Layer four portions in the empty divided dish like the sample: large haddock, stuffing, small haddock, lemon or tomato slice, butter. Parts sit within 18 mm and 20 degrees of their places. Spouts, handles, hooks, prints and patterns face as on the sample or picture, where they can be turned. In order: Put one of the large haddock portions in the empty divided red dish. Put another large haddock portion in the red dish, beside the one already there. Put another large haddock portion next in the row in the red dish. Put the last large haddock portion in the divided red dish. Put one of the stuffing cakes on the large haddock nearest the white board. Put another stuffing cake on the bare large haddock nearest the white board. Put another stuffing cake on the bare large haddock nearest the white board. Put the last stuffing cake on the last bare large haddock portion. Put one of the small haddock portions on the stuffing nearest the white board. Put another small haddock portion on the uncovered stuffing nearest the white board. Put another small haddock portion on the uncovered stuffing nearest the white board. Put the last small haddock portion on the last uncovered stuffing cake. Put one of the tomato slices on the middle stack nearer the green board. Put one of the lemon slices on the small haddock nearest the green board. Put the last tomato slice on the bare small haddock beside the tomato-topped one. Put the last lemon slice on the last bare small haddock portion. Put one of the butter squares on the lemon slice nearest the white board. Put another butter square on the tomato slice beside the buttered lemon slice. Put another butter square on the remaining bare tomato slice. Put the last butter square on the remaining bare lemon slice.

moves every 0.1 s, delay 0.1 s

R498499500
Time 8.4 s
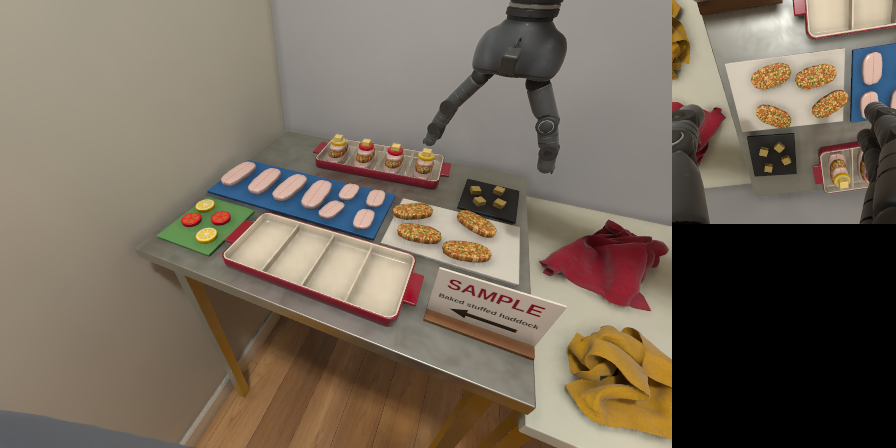C541 R562559370500600500418500557152t500408677i515590678m485590678e617456273 E535540

B500502504
B499506516
B498511531
B498516546
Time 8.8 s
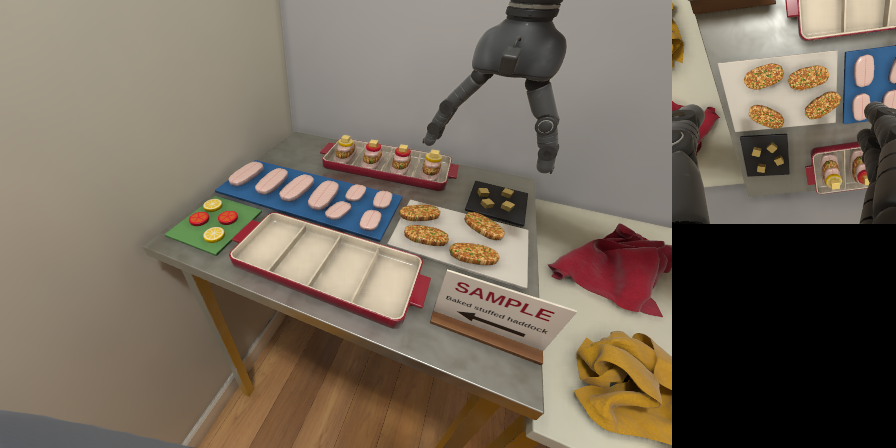C540 R562559371499600501418499557152t500408677i515590678m485590678e617456272 E535540

B497520557
B496524566
B496526571
R499498498 B496526572
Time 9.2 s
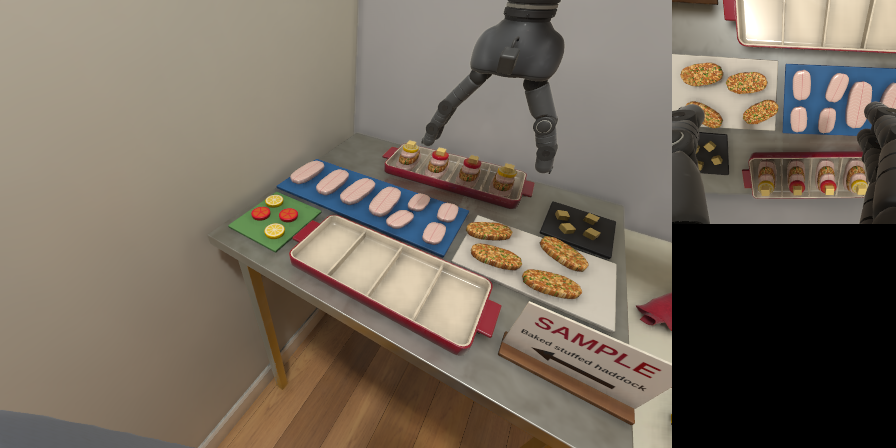C541 R561559371500600500418500557152t500408677i515590678m485590678e619456270 E535540

B496524569
B497522563
B497519552
B498515539
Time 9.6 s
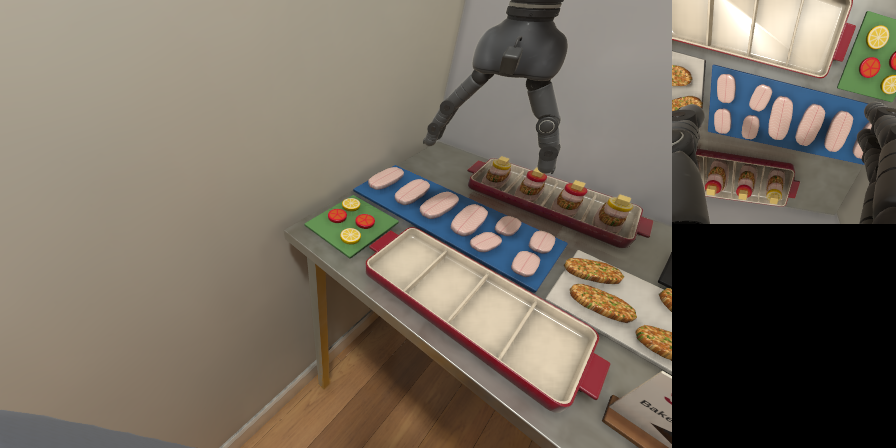C541 R562559370500600500418500557152t500408677i515590678m485590678e619456270 E535540

B499509524
hold
hold
hold
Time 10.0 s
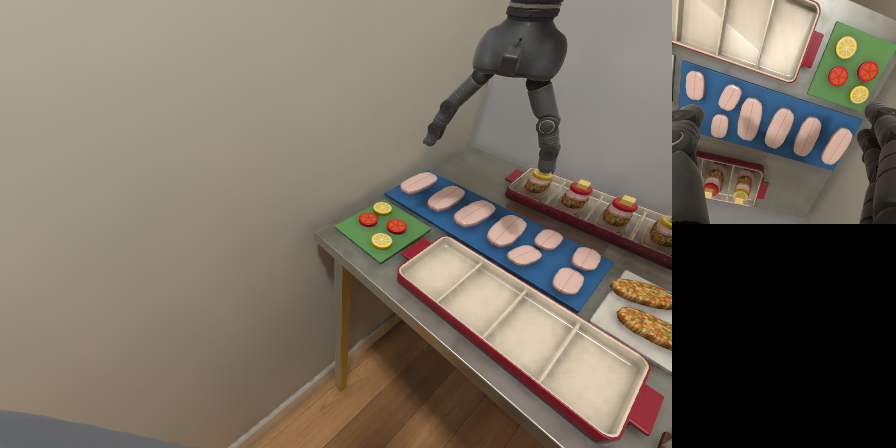C541 R562559370500600500418500557152t500408677i515590678m485590678e617456273 E535540

hold
hold
hold
hold
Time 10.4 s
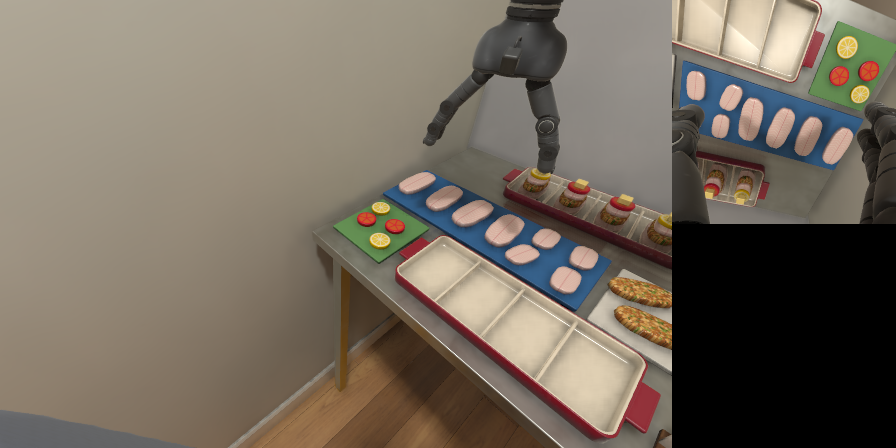C541 R562559370500600500418500557152t500408677i515590678m485590678e617456273 E535540

hold
hold
hold
hold
hold
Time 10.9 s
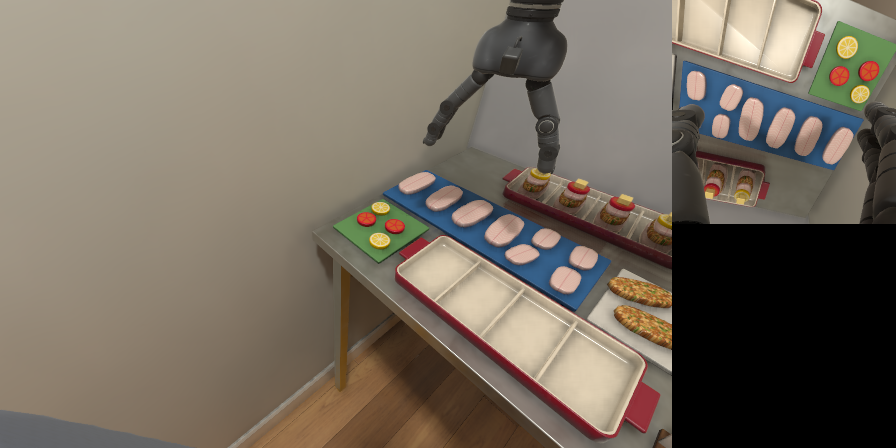C541 R562559370500600500418500557152t500408677i515590678m485590678e617456273 E535540

hold
R499499499
hold
E488500
E462501
E428502
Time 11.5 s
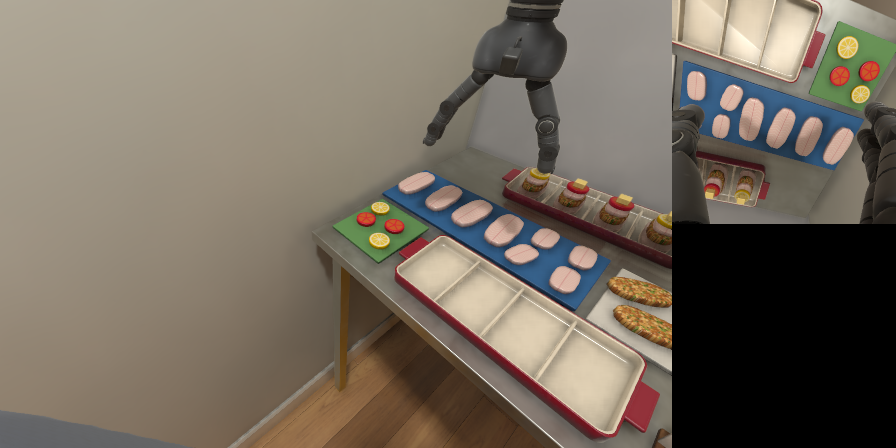C541 R561559371500600500418500557152t500408677i515590678m485590678e617456274 E535540

E400503
E386504
E392503
E417502
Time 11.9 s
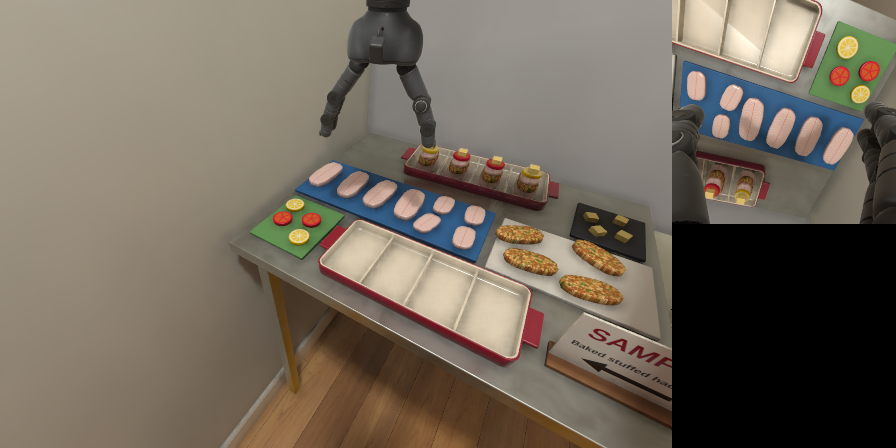C541 R508559383500600500403500524152t500408677i515590678m485590678e594456312 E514541

hold
hold
hold
hold
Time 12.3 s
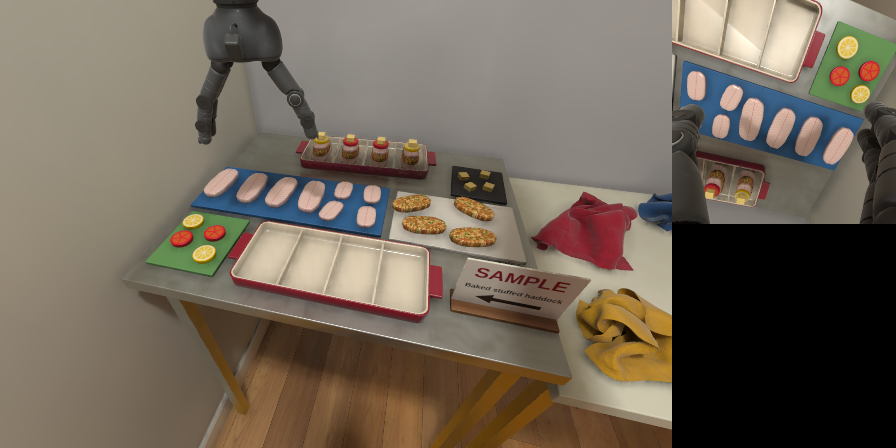C542 R465559379500600500400500496152t500408677i515590678m485590678e567456335 E498541

hold
hold
hold
R503501508t500507500i500494500m500494500
R509503519t500512500i500488500m500488500
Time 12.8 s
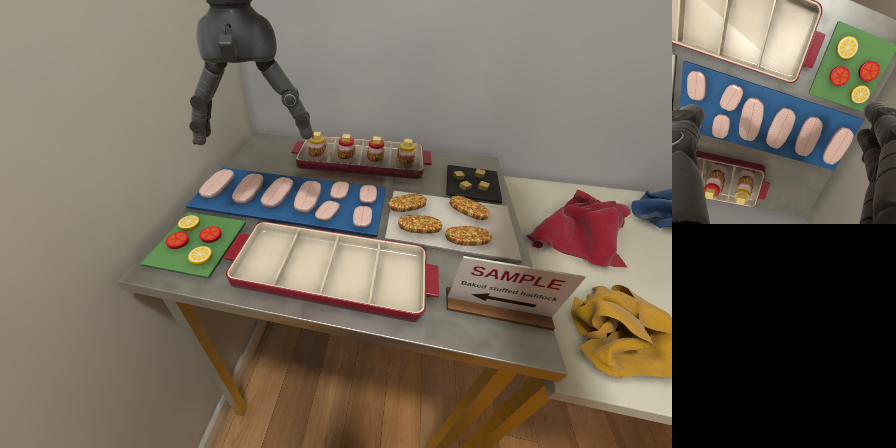C542 R464559379500600500400500495152t500409677i515590678m485590678e566456335 E498541

R515506530t500511500i500489500m500489500
R519508538t500509499i500490499m500490499e502508508
R521509544t500507499i500489499m500489499e500509508
R522509546t500506500i500489500m500489500e499511510
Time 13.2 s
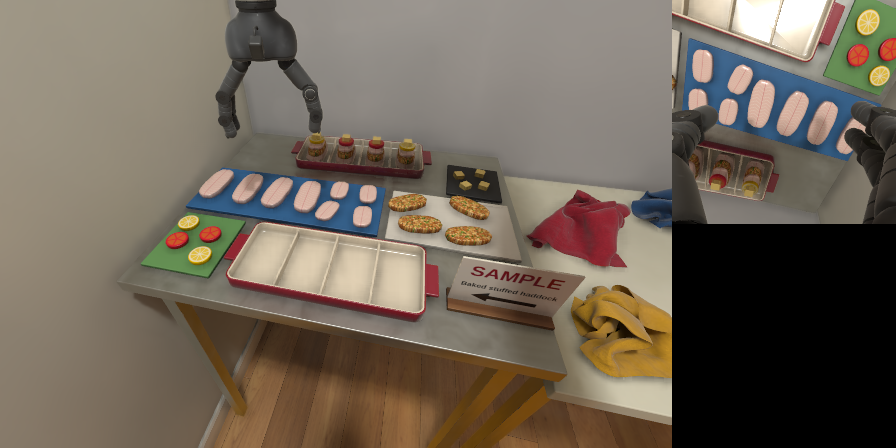C542 R471562393500600500400500495129t500423677i515574678m485574678e568459338 E498541

R522509547t500506500i500488500m500488500e498512511
R523509548t500507500i500488500m500488500e496512512
R523510548t500508500i500488500m500488500e493513512
R523510548t500508500i500488500m500488500e491515513
